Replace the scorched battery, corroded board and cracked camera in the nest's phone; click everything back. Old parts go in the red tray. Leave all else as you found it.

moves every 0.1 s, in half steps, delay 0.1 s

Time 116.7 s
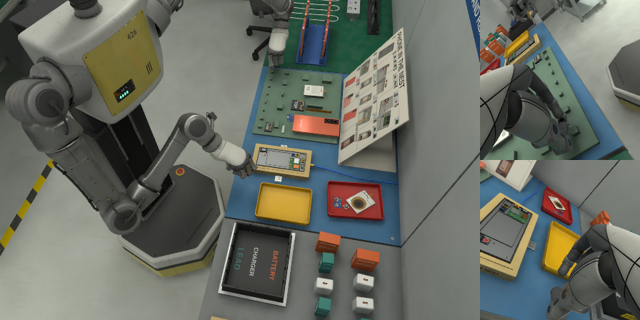C555 R485746407510599496591489460009t517533622i518569623m507547580r489543571e395737368 L518753538499600495520505598000t518460623i518436625m507451568r489453560e452668590

L515496405t501488495e551512482
L516496401t501488495e553512481
L515496398t501488495
L515498398t501488495
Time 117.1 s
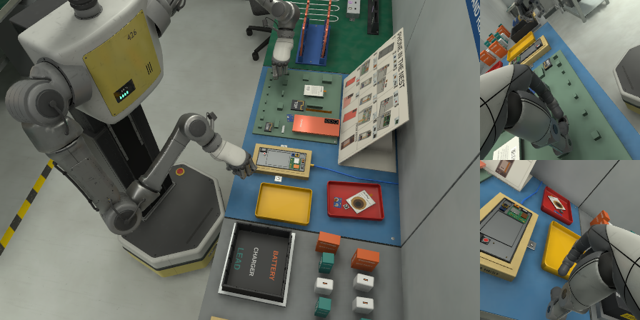C555 R485747407510599496591489460009t517533622i518569623m507547580r489543571e395737368 L521752520499600496520505598000t518460623i518436625m507451568r489453560e462669587

L515498398498502499500t501488495
L514496397t501488495
L515496398t501488495
L516498397t501488495
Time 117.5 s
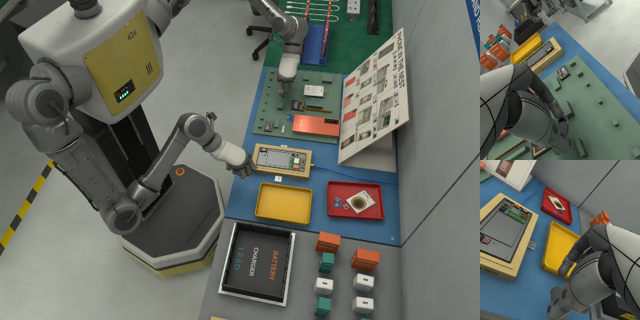C555 R485746407510599496591489460009t517533622i518569623m507547580r489543571e395737368 L525752498498600496521504598000t518460623i518436625m507451568r489453560e474676580

L516498397t501488495i503513493
L514498397t501488495
L514498397t501488495
L515498398t501488495
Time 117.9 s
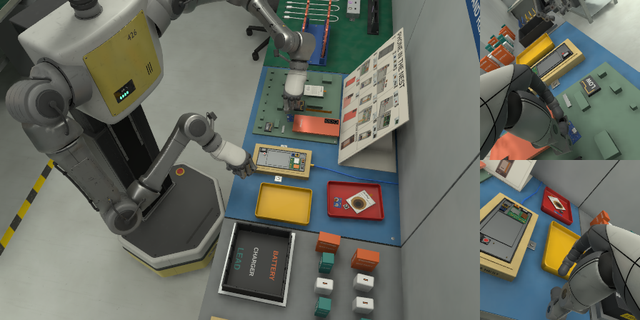C555 R485746407510599496591489460009t517533622i518569623m507547580r489543571e395737368 L529752475498600496522504598000t518460623i519436624m507451568r489453560e485687569

L515496398t500488495
L515496398t501488495
L515498398t501488495
L514498400498502499500t501488495
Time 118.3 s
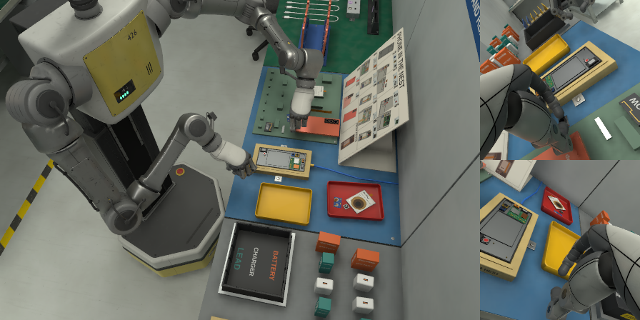C555 R485746407510599496591489460009t517533622i518569623m507547580r489543571e395737368 L533752453498600496522505598000t518460623i520436624m507451568r489453560e495697553

L515498403t501488495
L512502413t501488495
L506514443t501488495
L501524474t501488495
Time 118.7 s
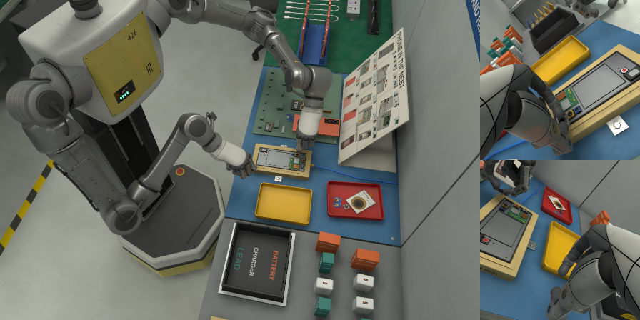C555 R485746407510599496591489460009t517533622i518569623m507547580r489543571e395737368 L536752432498600495523505597000t518460623i520436624m507451568r489453560e503703535

L499516494t501488495
Lt501488495
L497500500
hold
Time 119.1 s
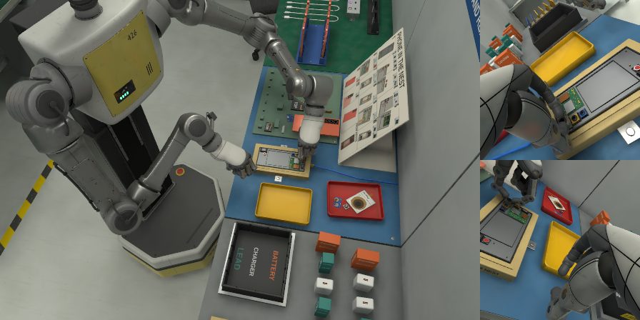C555 R485746407510599496591489460009t517533622i518569623m507547580r489543571e395737368 L537756429498600495523505597000t518460623i520436624m507451568r489453560e503706531

hold
hold
L498498499500494500500
L498500499500490500500
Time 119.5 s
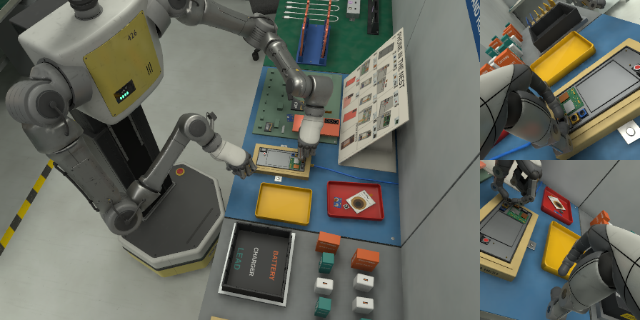C555 R485746407510599496591489460009t517533622i518569623m507547580r489543571e395737368 L537756429499600495522505597000t518460623i520436624m507451568r489453560e503706531

L497502500501490498500
L498502499501490498500
L498504499
L497506500
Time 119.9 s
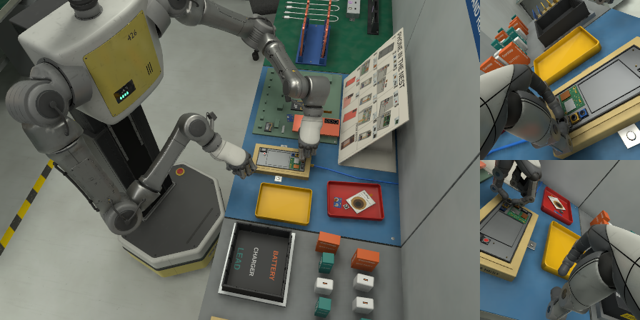C555 R485746407510599496591489460009t517533622i518569623m507547580r489543571e395737368 L537757429499600495515505599000t518460623i520436624m507451568r489453560e502707532

hold
L497500500500498500500
hold
Lt502491497i501509496
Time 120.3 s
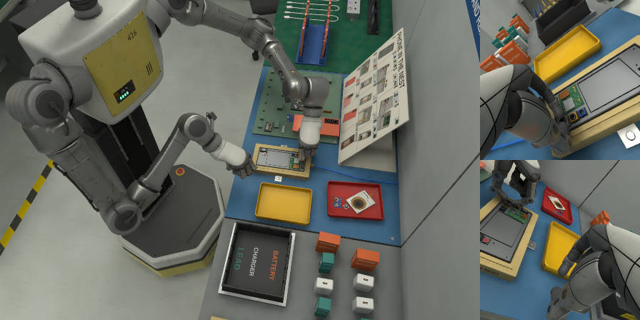C555 R485746407510599496591489460009t517533622i518569623m507547580r489543571e395737368 L537758429499600495513505599000t518460623i520436624m507451568r489453560e501708532

Lt500497499i500503499
Lt500501500i500499500
hold
Lt500502500i500499500
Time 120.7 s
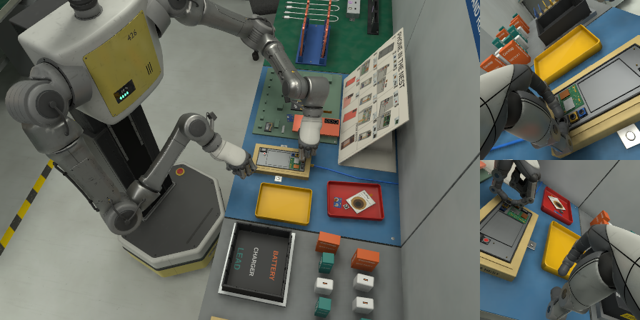C555 R485746407510599496591489460009t517533622i518569623m507547580r489543571e395737368 L537758429499600495513505599001t518460623i520436624m507451568r489453560e501708532

Li500498500
Lt499504500i499496500
Lt499505500i500495500
hold
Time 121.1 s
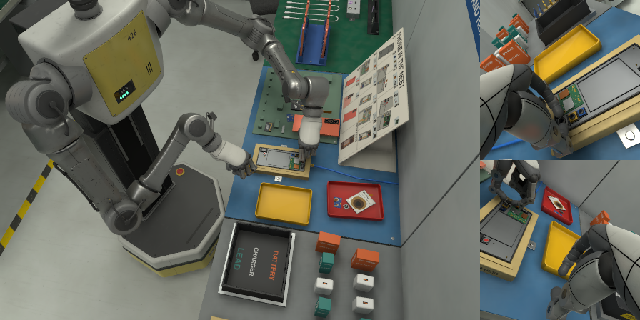C555 R485746407510599496591489460009t517533622i518569623m507547580r489543571e395737368 L537758429499600495513505599004t517462623i520433624m507451568r489453560e501708532

hold
Li500498501
Lt500501501
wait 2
L498490499t500500501
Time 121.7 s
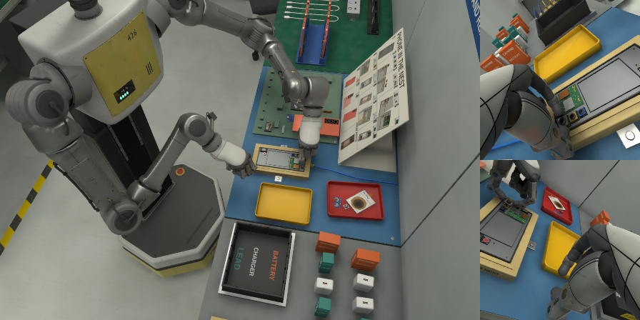C555 R485746407510599496591489460009t517533622i518569623m507547580r489543571e395737368 L537758429499600495513505599008t517465623i520431624m507451568r489453560e501708532

L501480498500502500500i499499501
L507476500504506498500t500500499i499501500m500501504r500501503
L513478499507508497500t501495499i499503499m500502513r500504511
L513482499506508499500t501492499i499506499
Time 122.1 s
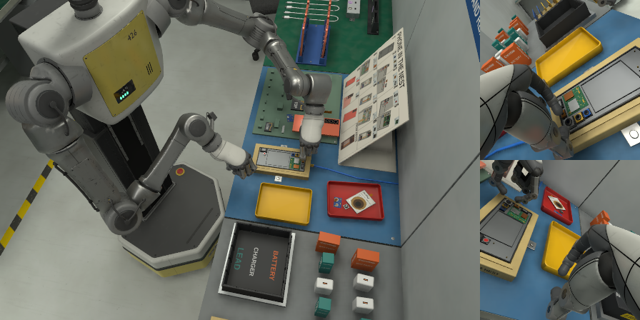C555 R485746407510599496591489460009t517533622i518569623m507547580r489543571e395737368 L539754429500600497516503599008t517465623i519430625m507452570r489454562e503706532

L510488500506508499500t501494499i500506499m500500508
L504492501t501494500i500505500
Lt501495500i501505500
Li501505500
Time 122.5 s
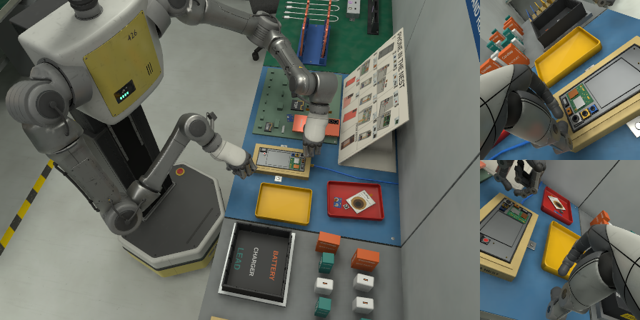C555 R485746407510599496591489460009t517533622i518569623m507547580r489543571e395737368 L541752429500600500521500598000t518457622i519436624m507453580r489457571e506703530

Li501505500
Lt500499500i500505500
L491504496t500498499i500502499
L483510496t501495498i501504497m500500498r500499499
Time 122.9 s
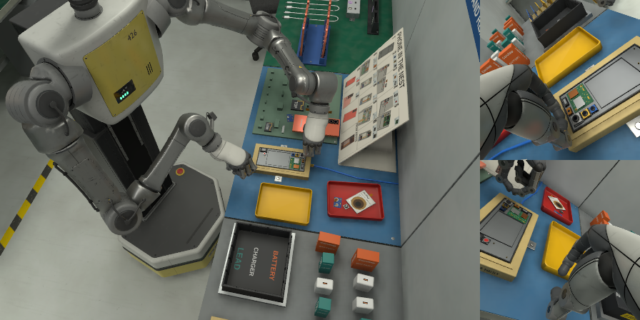C555 R485746407510599496591489460009t517533622i518569623m507547580r489543571e395737368 L541752429500600500521500598000t519455623i519441625m507453580r489457571e506703530

L481510496i501503498m500500497r500500497
L481510496t500496499m500500496r500500497
L487512498i500503499m500500497r500500497
L494510498m500500497r500499498
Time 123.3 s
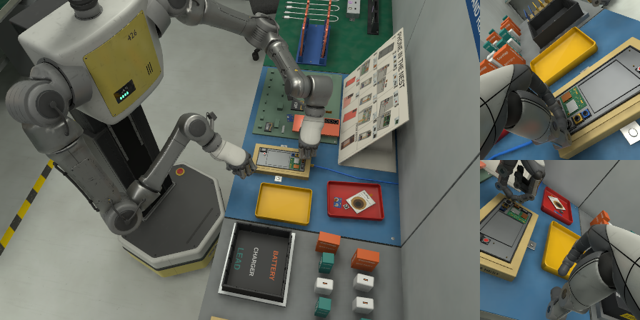C555 R485746407510599496591489460009t517533622i518569623m507547580r489543571e395737368 L537755429500600500520500598000t519454622i520441624m507453577r489457568e505705530

L496508499r500499498
L497508500m500500498
L497508500t500496498i500504498
L497510500t501495498i501505498m500500498r500499498
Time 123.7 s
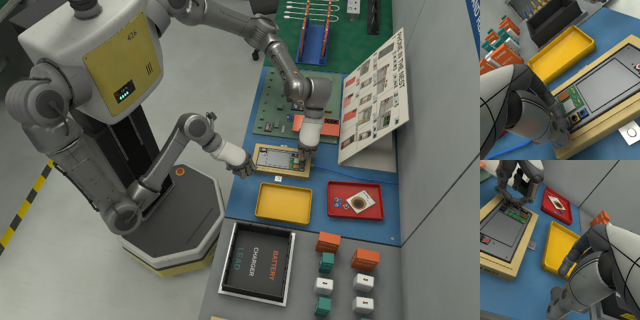C555 R485746407510599496591489460009t517533622i518569623m507547580r489543571e395737368 L537757428500600500521500598000t519454622i519441623m507453574r489456566e504706530

L497512500m500500497r500499497
L499512502t501494499
L498514503m500499498r500499498
Lm500499498
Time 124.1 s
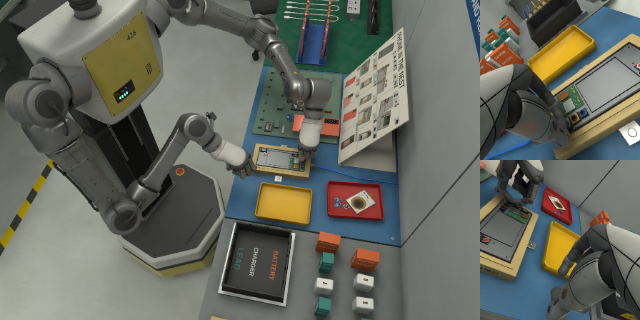C555 R485746407510599496591489460009t517533622i518569623m507547580r489543571e395737368 L537757428500600500521500598000t519453622i520442623m507453571r489455563e504706529

L496514502
L496512502r500500499
L496508502
L496500502
L496492502
L499484502t500495498
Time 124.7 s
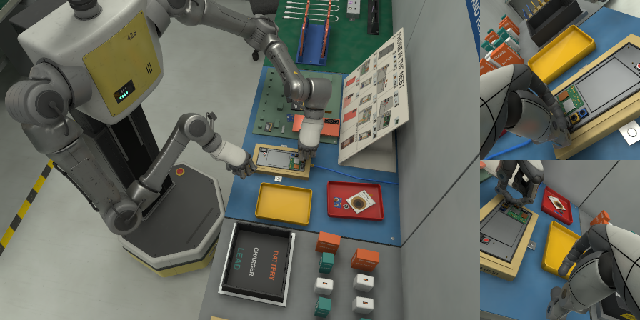C555 R485747407510599496591489460009t517533622i518569623m507547580r489543571e396737368 L537757428500600500521500598000t519453622i520441623m507452570r489454562e504706529

L503476502t500499498i500503498m500501502r500501502
L510474502t499506499i499498499m500500506r500501506
L517478504t498510500i499494500m500502507r500500507
L518486505t498509500m500502505r500501506
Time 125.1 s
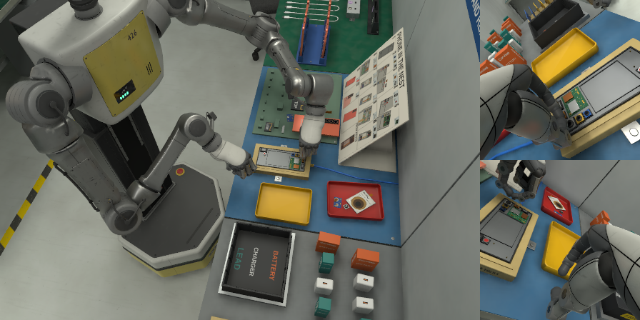C555 R485746407510599496591489460009t517533622i518569623m507547580r489543571e395737368 L539753429500600500521500598000t519455622i519441623m507453572r489455564e506704530

L510492502m500501504r500501505
hold
Lm500500502
Lm500499502
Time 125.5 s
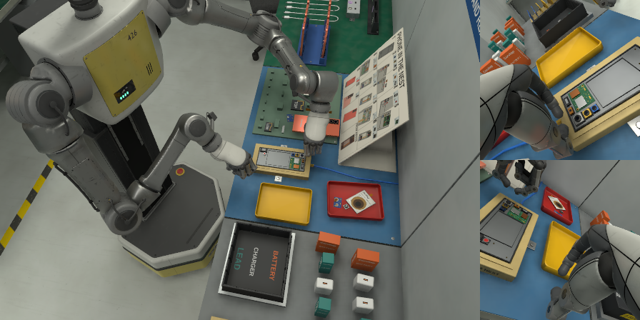C555 R485746407510599496591489460009t517533622i518569623m507547580r489543571e395737368 L541751430500600500521500598003t517463622i519435624m507454578r489456572e507702530

L498498503
L497498515500496500500
L494498533500492500500
L489500558500488500500
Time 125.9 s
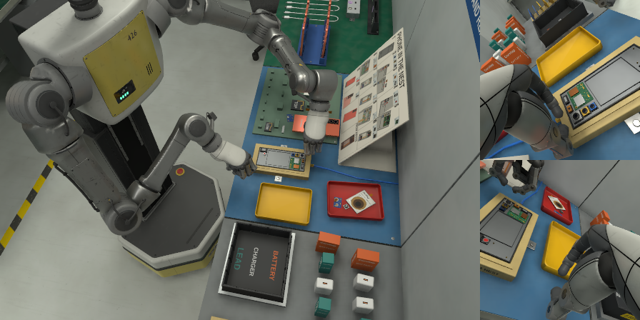C555 R485746407510599496591489460009t517533622i518569623m507547580r489543571e395737368 L541751432500600500519500598003t517464622i519435624m507453580r489456572e506702531

L485498580500486500500
L486498593500484500500e454488580
L485500597500482500500
L484500599500480500500
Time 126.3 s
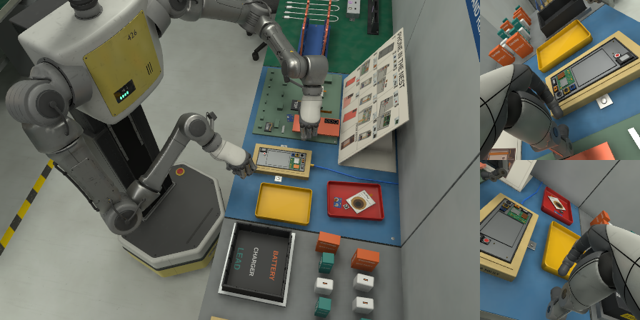C555 R485746407510599496591489460009t517533622i518569623m507547580r489543571e395737368 L539751450500600500507500600003t517464622i519435624m507453580r489456572e499700546

L485500597502480501500
L485500595502482501500
L485500585500484500500
L489508558500488500500
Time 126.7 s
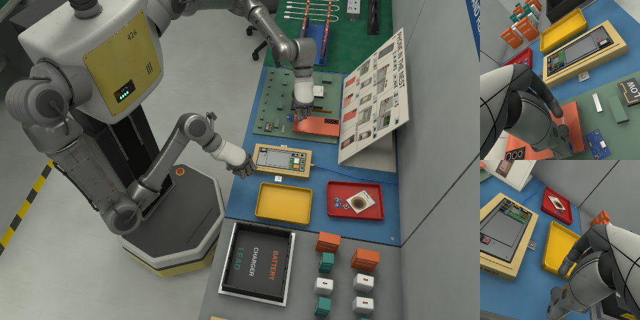C555 R485746407510599496591489460009t517533622i518569623m507547580r489543571e395737368 L536751471500600500493500600003t517464622i519435624m507453580r489456572e486693564

L494518530
L499514512502498501500
hold
hold
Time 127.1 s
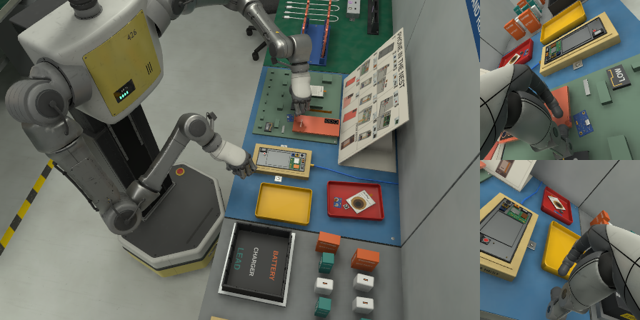C555 R485746407510599496591489460009t517533622i518569623m507547580r489543571e395737368 L535754477500600500488500599003t517464622i519435624m507453580r489456572e481690570

hold
hold
hold
L481506499
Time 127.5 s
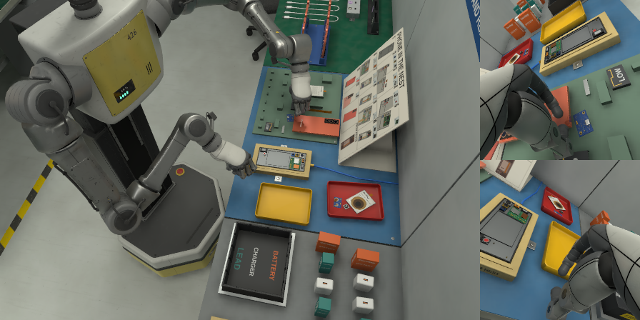C555 R485746407510599496591489460009t517533622i518569623m507547580r489543571e395737368 L535754477500600500488500599003t517464622i519435624m507453580r489456572e481690570

L467516499
L466524500
L471530499
L481526499
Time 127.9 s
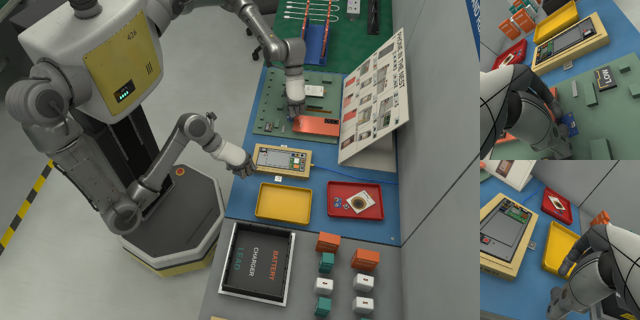C555 R485746407510599496591489460009t517533622i518569623m507547580r489543571e395737368 L530758477500600500489500599003t517464622i519435624m507453580r489456572e478692571

L493518500
L498508499
hold
hold
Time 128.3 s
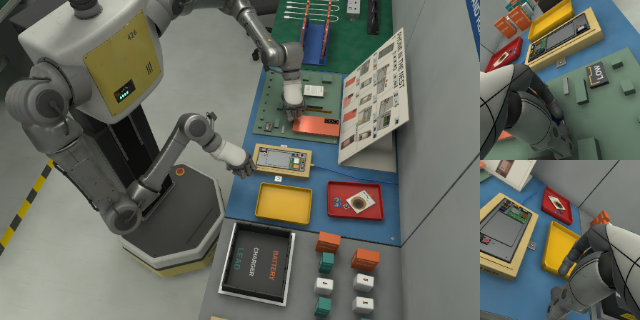C555 R485746407510599496591489460009t517533622i518569623m507547580r489543571e395737368 L529762477500600500489500599003t517464622i519435624m507453580r489456572e476695570

Lt500499500i500502500
Lt501496500i501505500
hold
Lt501496500i501505500
Lt501496500i500505500
Li500505500
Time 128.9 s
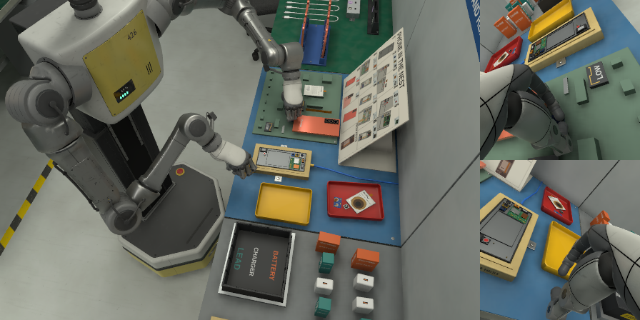C555 R485746407510599496591489460009t517533622i518569623m507547580r489543571e395737368 L529762477500600500489500599000t518460622i520440624m507453580r489456572e476695570

Lt500498500i500502499r500500499
Lt501495498i501504497m500500497r500500497
hold
Lt501493498i501506498m500500496r500500497
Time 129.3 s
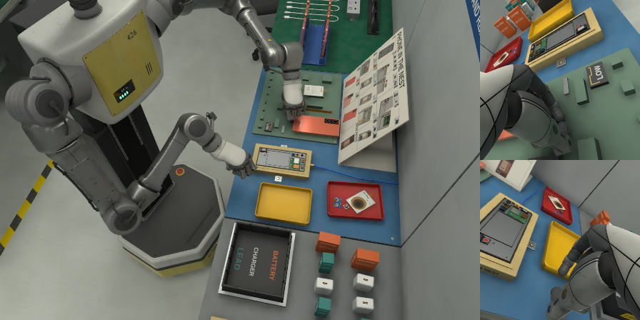C555 R485746407510599496591489460009t517533622i518569623m507547580r489543571e395737368 L529762477500600500489500599000t518460623i520441624m507453578r489456570e476695570

Li501506498m500500497r500500497
Lt501494498m500500497r500500497
L497496500m500500497r500500497
hold
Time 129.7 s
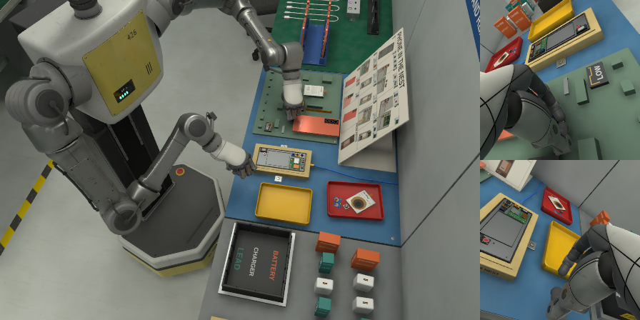C555 R485746407510599496591489460009t517533622i518569623m507547580r489543571e395737368 L528762477500600500489500599000t518460623i520441624m507453574r489456566e476695570

L498494499m500500497r500499497
L497490498
L497486498
L497484500t501494498m500499498r500499498
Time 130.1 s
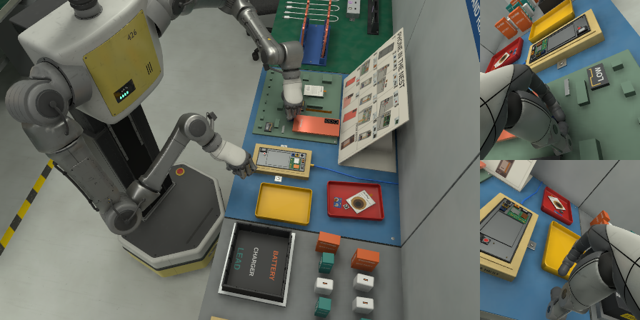C555 R485746407510599496591489460009t517533622i518569623m507547580r489543571e395737368 L528761477500600500489500599000t518460623i520441625m507453571r489455563e476694570

L497482500
hold
L498494499
hold
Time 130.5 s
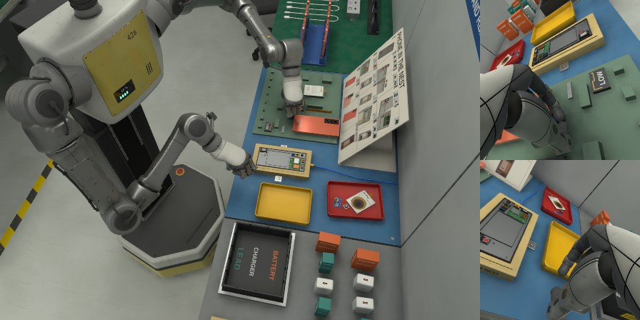C555 R485746407510599496591489460009t517533622i518569623m507547580r489543571e395737368 L528758477500600500488500599000t518460623i520441625m507452570r489454561e477692571

hold
L497482498
L493466493
L478466465500504500500
L460474435500510500500e516532470
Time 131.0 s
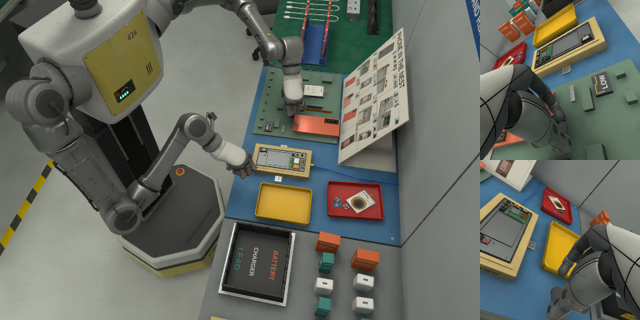C555 R485746407510599496591489460009t517533622i518569623m507547580r489543571e395737368 L528755476500600500488500599000t518460623i520441625m507452570r489454561e477691572

L449486415500512500500
L447494409500510500500
L445498408500510500500
L445498408498512499500
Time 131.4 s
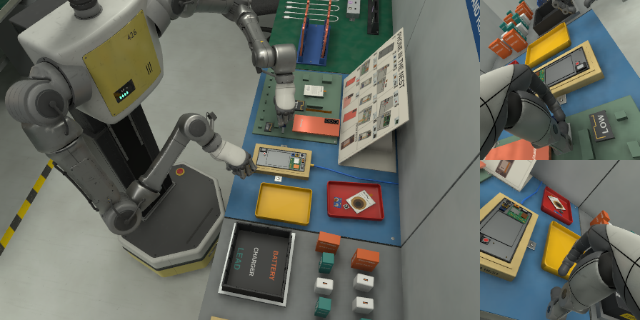C555 R485746407510599496591489460009t517533622i518569623m507547580r489543571e395737368 L519752460500600500496500600000t518459623i520441625m507452569r489454561e481700563

L444496406498512499500
L444498409500512500500
L447500412500512500500e515552420
L452502419497510500500
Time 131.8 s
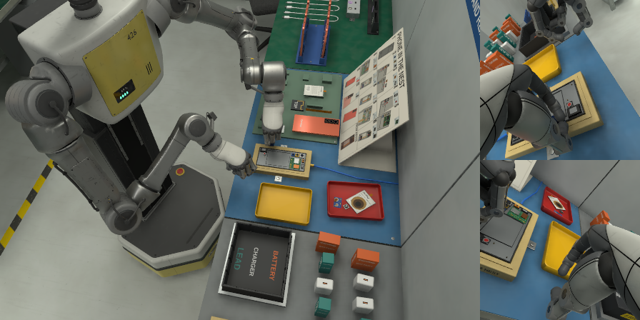C555 R485746407510599496591489460009t517533622i518569623m507547580r489543571e395737368 L507752440500600501505499600000t518459623i520441625m507452569r489454561e486711547

L465514446497506500500
L481524475500504500500
L493518493
L497504498
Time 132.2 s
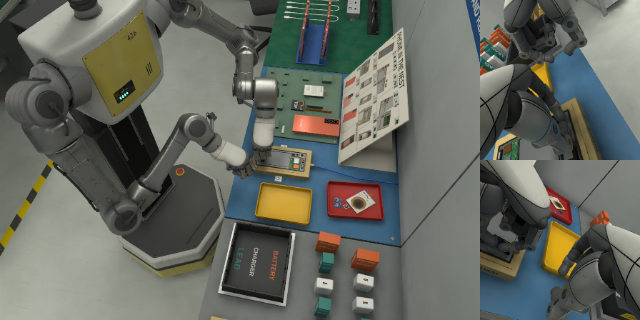C555 R485746407510599496591489460009t517533622i518569623m507547580r489543571e395737368 L500755428500600500510500599000t518459623i520441625m507452569r489454561e486719536

hold
hold
L499502502500496500500
L499504502500492500500
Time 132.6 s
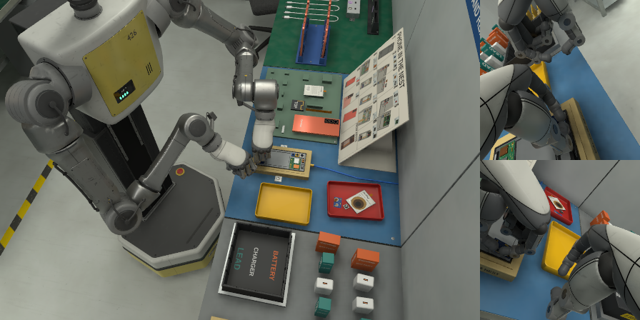C555 R485746407510599496591489460009t517533622i518569623m507547580r489543571e395737368 L500756427500600500510500599000t518459623i520441625m507452569r489454561e486719536

L498506499498492499500
L498504499
L497504500501498498500
L497506500
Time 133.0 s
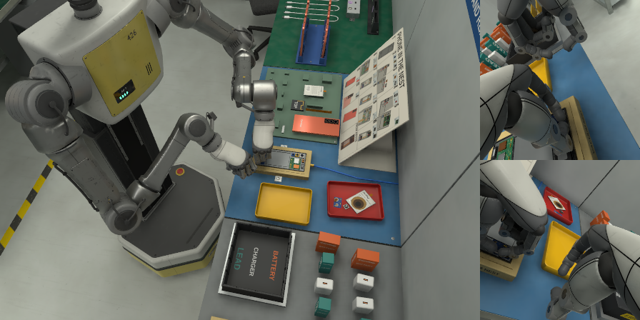C555 R485746407510599496591489460009t517533622i518569623m507547580r489543571e395737368 L500757427500600500506500600000t518460623i520441625m507452569r489454561e484721536

hold
hold
hold
L497502500500500500500t500495498i500504498
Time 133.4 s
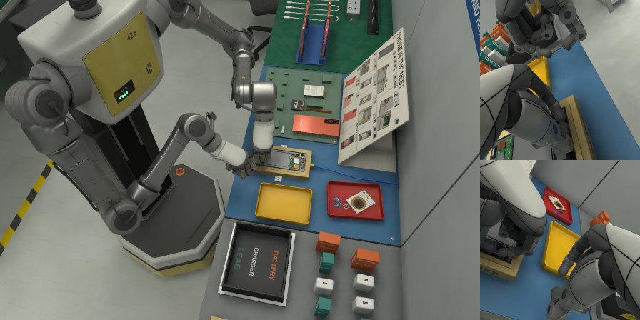C555 R485746407510599496591489460009t517533622i518569623m507547580r489543571e395737368 L500758427500600500505500600000t518460623i520442624m507452569r489454561e483721536

Lt500498499i500501499
Lt500501500i500499500
hold
Lt500501500i500499500
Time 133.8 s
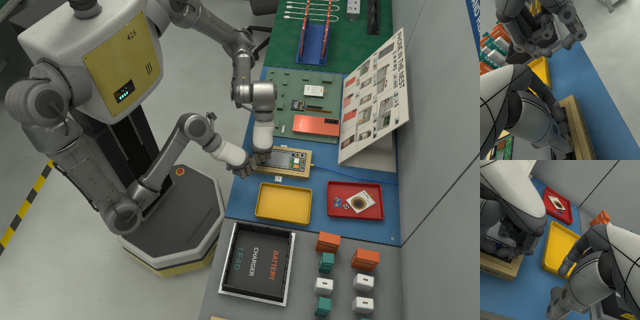C555 R485746407510599496591489460009t517533622i518569623m507547580r489543571e395737368 L500758427500600500505500600000t518460623i520441624m507452569r489454561e483721536

Lt500502500i500498500
Lt499504500i499495501
Lt499508500i499491501m500501503r500501503
Li499491501m500501506r500501506
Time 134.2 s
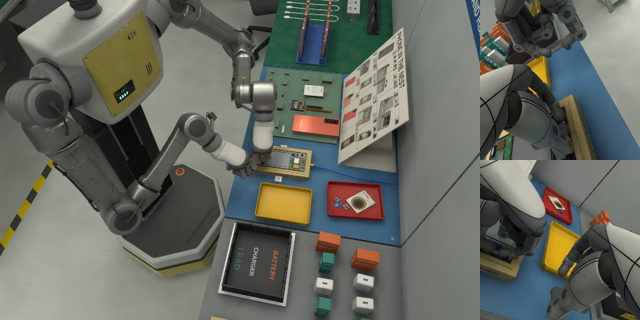C555 R485746407510599496591489460009t517533622i518569623m507547580r489543571e395737368 L500758427500600500505500600000t518462622i520440623m507452570r489454561e483721536

Li498492501m499501508r500502507
Li499497500m499500507r500501506
Lt500501500i499499500m499500505r500501505
Lt500496499i500504499m500500502r500500502
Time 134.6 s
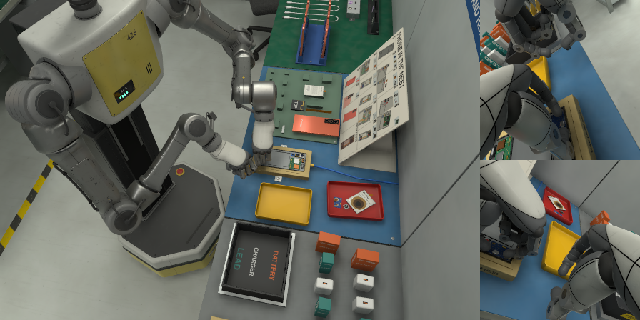C555 R485746407510599496591489460009t517533622i518569623m507547580r489543571e395737368 L500758428500600500505500600009t517468622i518432623m507453578r489456569e483721536

Lt501494499i501506499m500500497r500500497
L498498499t500495499r500500497
L498494499t500496499m500500496r500500497
L498480499t499502501i499497501m500500502r500500503
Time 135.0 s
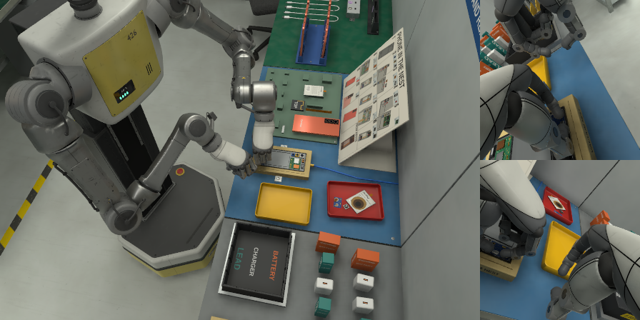C555 R485746407510599496591489460009t517533622i518569623m507547580r489543571e395737368 L500758427500600500505500600001t518463621i519437622m507453576r489456568e483721536

L502468501500502500500
L518468505500512500500
L535474510500520500500t500501500m500500502
L536482508500520500500m500499502
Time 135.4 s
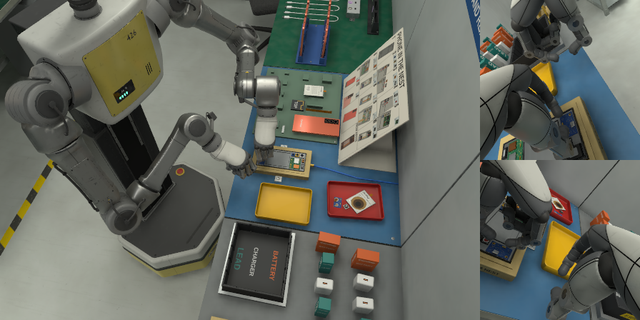C555 R485746407510599496591489460009t517533622i518569623m507547580r489543571e395737368 L503752428500600500511500599005t517465622i518434624m507454578r489456571e487718536

L527488507500514500500
L512492504500508500500
hold
hold
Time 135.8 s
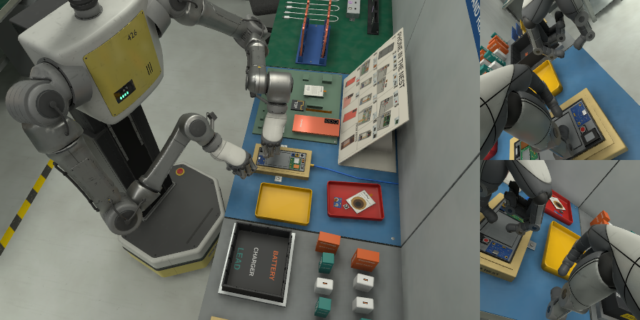C555 R485746407510599496591489460009t517533622i518569623m507547580r489543571e395737368 L508750430500600500520500598005t517465622i518434624m507453580r489456571e494711538

hold
L508500513t500502500i500498500
L516500529t499506500i499495500
L529500550t499509500i499492500
